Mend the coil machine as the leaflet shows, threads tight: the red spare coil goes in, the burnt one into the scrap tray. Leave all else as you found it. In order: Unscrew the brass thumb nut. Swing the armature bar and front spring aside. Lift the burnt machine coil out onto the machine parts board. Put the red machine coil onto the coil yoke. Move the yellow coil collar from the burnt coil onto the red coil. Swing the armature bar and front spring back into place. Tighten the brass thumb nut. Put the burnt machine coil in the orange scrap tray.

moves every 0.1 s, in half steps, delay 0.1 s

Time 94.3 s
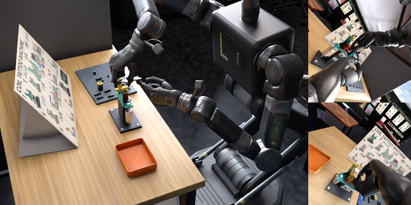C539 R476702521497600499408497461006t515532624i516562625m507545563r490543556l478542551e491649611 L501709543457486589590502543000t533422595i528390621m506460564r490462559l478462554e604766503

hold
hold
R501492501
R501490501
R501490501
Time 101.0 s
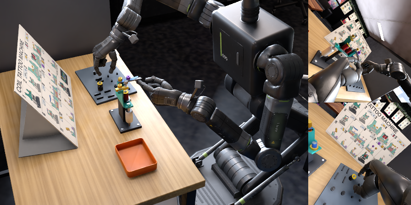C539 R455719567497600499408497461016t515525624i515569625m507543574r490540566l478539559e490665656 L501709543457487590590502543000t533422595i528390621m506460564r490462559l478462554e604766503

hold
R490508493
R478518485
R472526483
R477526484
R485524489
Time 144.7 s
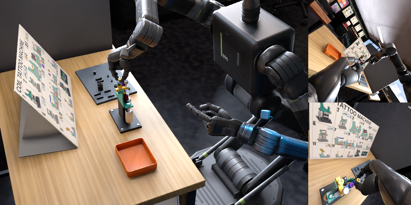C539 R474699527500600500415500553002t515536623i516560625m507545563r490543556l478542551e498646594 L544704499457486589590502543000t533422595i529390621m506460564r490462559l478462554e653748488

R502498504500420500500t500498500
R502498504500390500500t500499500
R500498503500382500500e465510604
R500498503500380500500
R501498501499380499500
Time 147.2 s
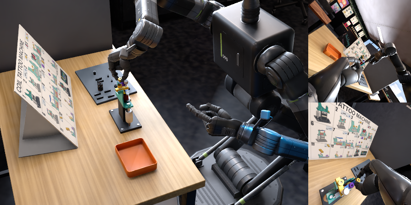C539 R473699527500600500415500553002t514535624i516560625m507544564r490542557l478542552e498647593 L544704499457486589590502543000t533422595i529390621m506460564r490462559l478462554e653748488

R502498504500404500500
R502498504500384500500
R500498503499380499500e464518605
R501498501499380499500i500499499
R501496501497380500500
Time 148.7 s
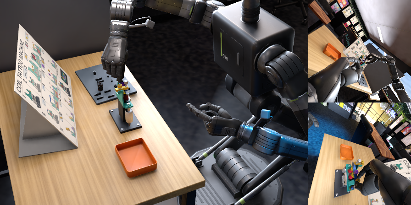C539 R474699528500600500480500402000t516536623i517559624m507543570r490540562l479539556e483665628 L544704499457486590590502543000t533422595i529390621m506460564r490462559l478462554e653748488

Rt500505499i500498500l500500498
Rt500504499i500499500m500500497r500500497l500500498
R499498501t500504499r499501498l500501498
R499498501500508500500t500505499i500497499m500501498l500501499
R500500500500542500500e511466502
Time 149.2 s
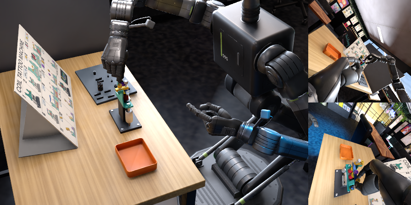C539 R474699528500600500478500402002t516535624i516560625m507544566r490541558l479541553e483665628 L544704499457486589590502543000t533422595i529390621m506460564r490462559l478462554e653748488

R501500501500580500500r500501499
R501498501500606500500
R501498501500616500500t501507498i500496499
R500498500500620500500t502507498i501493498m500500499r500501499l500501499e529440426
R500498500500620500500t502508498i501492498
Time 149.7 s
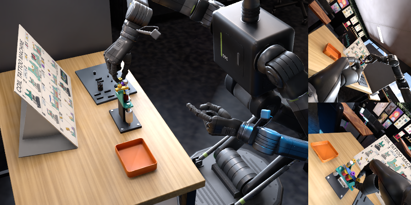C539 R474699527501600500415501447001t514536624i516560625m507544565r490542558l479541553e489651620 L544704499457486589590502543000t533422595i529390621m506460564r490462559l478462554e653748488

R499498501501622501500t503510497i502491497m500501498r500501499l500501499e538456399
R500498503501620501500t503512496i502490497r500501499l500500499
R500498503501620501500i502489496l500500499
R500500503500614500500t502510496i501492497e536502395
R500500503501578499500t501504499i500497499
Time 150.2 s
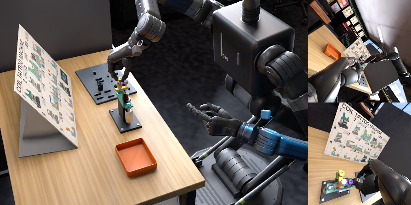C539 R474699527500600500405500532001t515536624i517559624m507545563r490543556l478542551e495646601 L544704499457486589590502543000t533422595i529390621m506460564r490462559l478462554e653748488

R500498503501528499500t500499500i500501500l500500501
R502498504501464499500t500499500i500501500r500499500
R502498504500416500500t500498500i500501500
R502498504500390500500e468498598
R500498503500382500500
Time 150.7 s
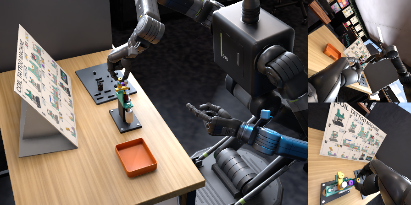C539 R474699527500600500403500523005t515534624i516561625m507545563r490542557l478542552e496646599 L544704499458486590590502543000t533422595i529390621m506460564r490462559l478462554e653748488

R501498501499378499500
R501500501499378499500t500499500m500499502r500500501e463544599
R501498501497380500500t500498500m500500503r500499504l500500501
R501498501497380500500m500500502e473556571
R501496501497384500500m500500502r500500502l500500501
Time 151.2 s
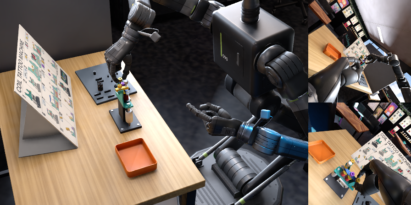C539 R474699527500600501426501432006t514532624i516562625m507545565r490542559l478542553e488653622 L544704499457486589590502543000t533422595i529390621m506460564r490462559l478462554e653748488

R499498501499388499500i499502501m499499509r500499506l501498506
R499498501497422500500t500504501i499498501r500499506l501497507
R499498501499464499500
R500496503499522499500t501500500i500498500m500500502
R501498501500568500500t501505498i501494498l501500500e516454501
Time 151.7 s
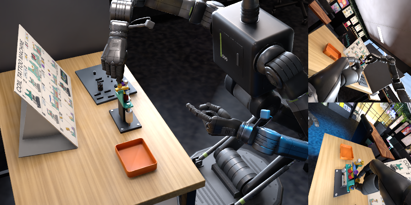C539 R473699527500600500480500402004t514533625i515561626m506544574r490540566l478539560e484664628 L544704499457487589590502543000t533422595i529390621m506460564r490462559l478462554e653748488

R503498503500600500500t501510496i501490496m500500497r500500497l501501498
R503498500500612500500t501514495i502486495
R501496501500620500500t502512496m500500497l501500497e531432436
R501496501499620501500m500500497r500500497l501500497
R500496503500620503500m500500497
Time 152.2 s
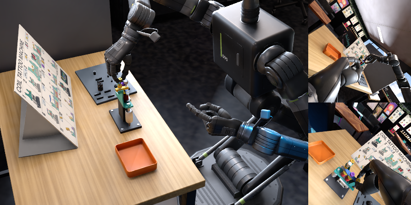C539 R474699527501600500410501457001t514536623i516559625m506544571r490540563l479539556e490649618 L544704499458486590590502543000t533422595i529390621m506460564r490462559l478462554e653748488

R500498503501622501500m500500497r500500497l500500498e538468394
R501496501503622500500m500500497r500500497l500500498
R501496501503620500500
R503496503501594501500t501506498i501494498m500500499r500500499e530506417
Rt501500500i500499500m500500502r500500502l500500501
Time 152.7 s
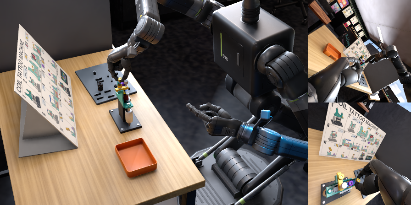C539 R473699527500600500409500542001t514535624i516558625m506544567r491540559l479539554e497645598 L544704499457486589590502543000t533422595i529390621m506460564r490462559l478462554e653748488

R502496504500488500500t500499500i500501500m500500502r500500502
R502498504501434499500t500498500i500501500
R502498504501398499500e471494588
R502498504500384500500t500499500i500501500
R501498501499380499500i500500499
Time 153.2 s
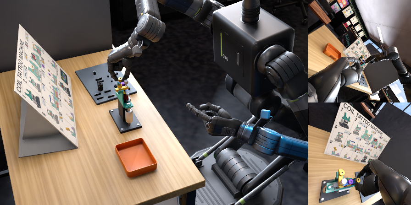C539 R473699527500600501401500511005t514533624i516561625m506544569r491540561l479539555e496645601 L544704499458486590590502543000t533422595i529390621m506460564r490462559l478462554e653748488

R501498501499380499500e464536602
R501498501499380499500
R500498503497382500500
R500498503499386499500e473562559
R497498503499390499500
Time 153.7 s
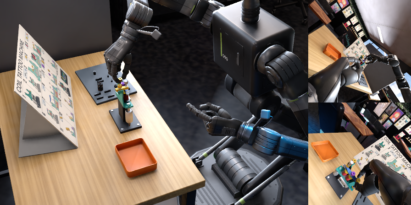C539 R474699527500600501435500424005t514533624i516561625m506544569r491540561l479539555e487654624 L544704499457486589590502543000t533422595i529390621m506460564r490462559l478462554e653748488

R499498501497404500500t501502501i499503501m500499505r499500505l500500505
R499500501497444500500t502502500i499500500
Rt502507498i501494498m500499502r499501502l500500502
R501498501500500500500t501512496i502488496m500500497r500500497l501500497
Rt501513496i502489497r500500497l501500497
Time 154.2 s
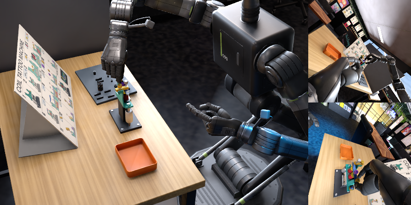C539 R473699528500600500481500402002t516535624i516560624m506543573r490540565l479539559e484664628 L544704499457486589590502543000t533422595i529390621m506460564r490462559l478462554e653748488

Rm500500497r500500497l501501497
Rm500500497r500500497l501500498
Ri501490497m500500497l500500498
Rm500500497r500501497l500500498
hold
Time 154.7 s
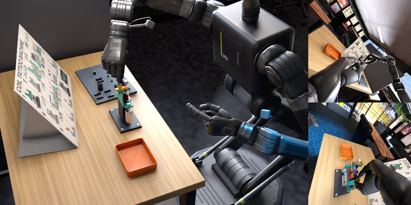C539 R474699527500600500480500402001t515535624i516559624m507544567r490540559l479540554e484664628 L544704499457486589590502543000t533422595i529390621m506460564r490462559l478462554e653748488

R500498500t501512496m500500497r500501498l500501498
hold
Rm500501497r500501498l500501498
hold
hold
R501500501500540500500m500501499r499501499l500501499
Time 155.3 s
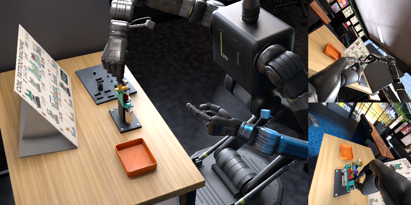C539 R474699527500600500480500402001t516535624i516559624m507545563r490542556l478541551e484664628 L544704499457486589590502543000t533422595i529390621m506460564r490462559l478462554e653748488

R501500501500580500500e518446492
R503498500500608500500
R503498500500616500500e529430451
R500498500500620500500
R500498500500622500500t505512496r500501500e537442409
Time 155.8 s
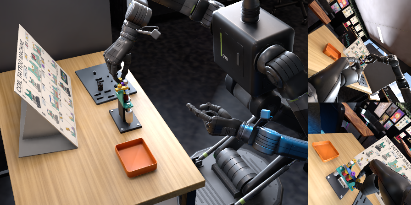C539 R474699527501600500422501437001t513536624i516559625m507545562r489542556l478542551e487654624 L544704499457486589590502543000t533422595i529390621m506460564r490462559l478462554e653748488

R499498501500622500500
R500498503501622501500
R500500503501620501500e540486388
R501498501501618501500t503510497i501492497
R501498501501582501500t501504499i500496499
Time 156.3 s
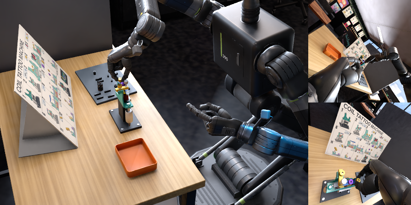C539 R474699527500600499408500538001t514536624i516559625m507545562r490543556l478542550e498645597 L544704499458486589590502543000t533422595i529390621m506460564r490462559l478462554e653748488

R501500501503536500500t500499500i500500499
R500498503501470499500t500498500i500501500
R502498504501422499500t500498500e479490567
R500498506500390500500
R502498504500382500500e465506606
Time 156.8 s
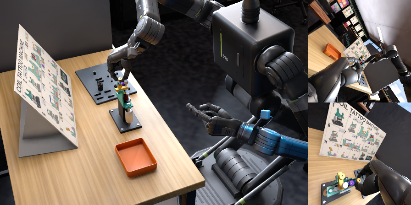C539 R474699527500600501401500515005t514534624i516562625m507545562r490543556l478542550e496645602 L544704499457486589590502543000t533422595i529390621m506460564r490462559l478462554e653748488

R502498504499380499500
R500498503499380499500
R500498503497382500500e466552591
R499498501497384500500
R500498503497386500500
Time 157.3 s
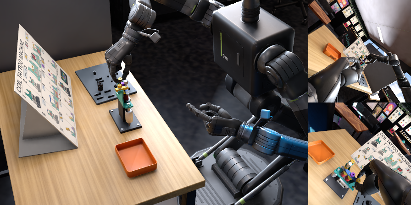C539 R474699527500600501425501434005t514534624i516561625m507545562r490543556l478542550e489651621 L544704499457486589590502543000t533422595i529390621m506460564r490462559l478462554e653748488

R499500501499390499500i500498500
R497498503499414499500t501498501i500497501m499498512r500497510l501497509
hold
R499498501500512500500t501503499i500499499
R501500501500562500500t501510498i501493497m500501500r501500500l501500500
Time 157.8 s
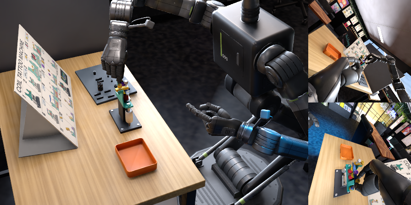C539 R473699527500600500477500403004t515532624i516559626m506543574r490540565l479539559e484664628 L544704499457486589590502543000t533422595i529390621m506460564r490462559l478462554e653748488

R503498503500596500500t501512497i501492497m500500497r500500497l501500497
R503496503500612500500i501492497
R501498501500618500500t503511497i502490497m500500497r500500497l501500497
R500498500499620501500i502488496m500500497r500500497e533438419
R501498501500620503500t503512496m500500497l500501498
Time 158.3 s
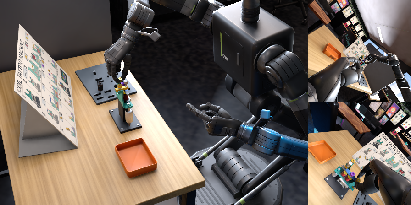C539 R474699527501600500416501446001t514536624i516559625m506544570r490540562l479539555e488654622 L544704499458486590590502543000t533422595i529390621m506460564r490462559l478462554e653748488

R501496501501620501500i502488496m500500497r500501497l500500498
R501498501501622501500t504512496m500500497l500501498e539480389
R501498501500622500500
R501498501501604501500t502507498i500493498
Rt501501500i500499500m500500501r500500501l500500501
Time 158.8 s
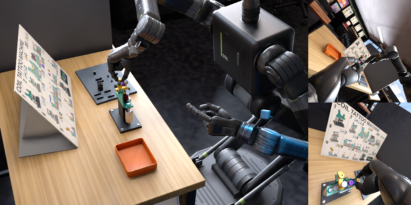C539 R473699527500600499411500546000t513536624i517559625m506544566r490541558l479540553e497647595 L544704499457486589590502543000t533422595i529390621m506460564r490462559l478462554e653748488

R501498501501502499500t500499500i500501500l500499501
R502498504501444499500t500498500i500501500e488488546
R502498504500404500500t501498500i500501499m500500501
R502498504500384500500
R502498504500380500500t500499500e464518605
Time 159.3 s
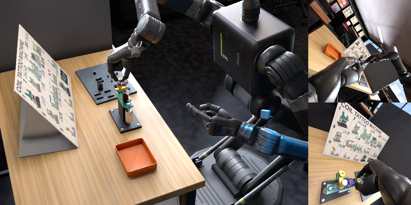C539 R474699527500600500400500505004t514533624i516561625m506544567r490541559l479539554e494646605 L544704499458486590590502543000t533422595i529390621m506460564r490462559l478462554e653748488

R500498503500380500500i500501500
R501498501499380499500t500498500m500500501r500499501l500500501
R501498501499380499500i499500500m500500502r500500502l500500502e470554581
R500498503499382499500t501498500i499501500m500499503r500499503l500500503
R497498503497386500500m500499503l501500503
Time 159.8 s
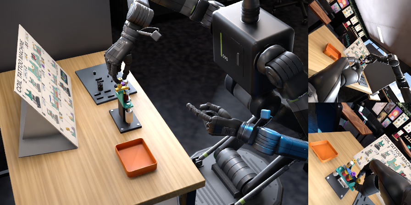C539 R474699527500600501433501426006t514532624i516562625m506544569r490540561l478539555e487654623 L544704499457486589590502543000t533422595i529390621m506460564r490462559l478462554e653748488

R497498503497400500500t501503501i499499501m500500505r500500505l501500504
R499498501499438499500i500497501
R500498500499478499500t500504500i500496500l500500502
Rt501504499i501496499
Rt501509497i501493497m500500498r500500498l500500499
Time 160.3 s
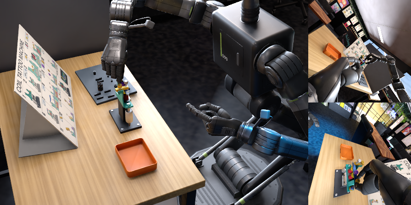C539 R474699527500600500480500402004t515533625i516560626m506543574r490540566l479539559e483665628 L544704499457486589590502543000t533422595i529390621m506460564r490462559l478462554e653748488

R500498503t500504499i500498500m500501500r499500500l501500500
Rt501508498i501493498m500500499r500500499l500500499
Rt501513496i502488496m500500497r500500497l500500497
R501498501500524500500t501515495i502486495
R500498503500564500500m500500497r500500497l501501497e514456497
R500498503500596500500m500500497r500500497l501501498
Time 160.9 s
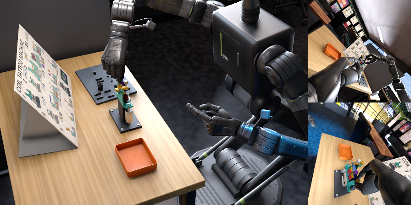C539 R474699527500600500471500404001t515535624i516558625m506544571r490540562l479539556e484664628 L544704499457486589590502543000t533422595i529390621m506460564r490462559l478462554e653748488

R500498503500612500500t502514495m500500497l501501498e526430459
R501498501500616500500m500500497r500500497l500500498
R500498500500622500500e535438418
R500498503500622500500t504513496m500500497r500501497l500500498
R500498503500622500500
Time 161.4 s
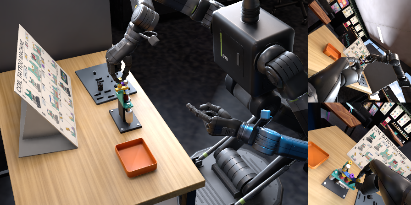C539 R474699527500600500403500474001t513536624i516558625m506544567r490540558l479540553e491647613 L544704499457486589590502543000t533422595i529390621m506460564r490462559l478462554e653748488

R500498503500620500500e540478391
R501498501501620499500m500501497r499501499l500501499
R503496503503598500500t502508498i501493498m500500499r500501500
Rt500501500i500499500m500500501r500500501l500500501
R503498503500494500500t500499500i500501500r500499501l500499501
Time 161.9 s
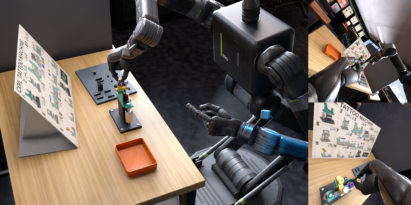C539 R473699527500600500415500553002t513535624i516559626m507544564r490542557l478541552e499646593 L544704499457486589590502543000t533422595i529390621m506460564r490462559l478462554e653748488

R502498504499438499500t500498500i500501500r500499500
R502498504499400499500t501498499i500501499e471492588
R502498504500384500500t500497500i500502500
R503498503500380500500i500502500
R501498501500378500500e462536604
